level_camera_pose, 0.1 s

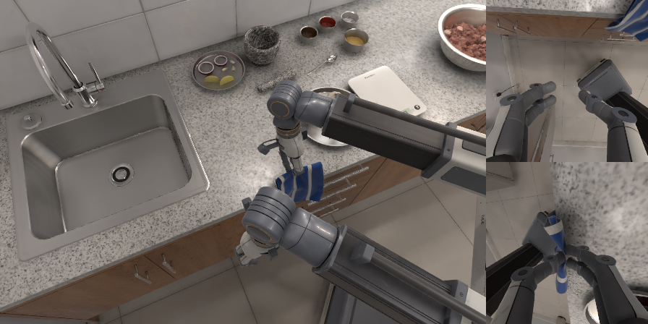R 128 799 401, 18 96 -21, -35 27 90, 0, tips 0 -10 145, 12 4 146, -12 5 146. L 32 715 157, 0 100 -1, 92 0 39, 33, tips 0 26 145, 12 -24 146, -12 -24 146. Camera 858, -1 88 47, 100 1 0
R532700350518596479465527590000t500500500i500500500m500500500 L508679289500600499592500539033t500500500i500500500m500500500

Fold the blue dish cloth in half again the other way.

R527702362518596479465526590000t500515493i500489495m500488494 Li500500501
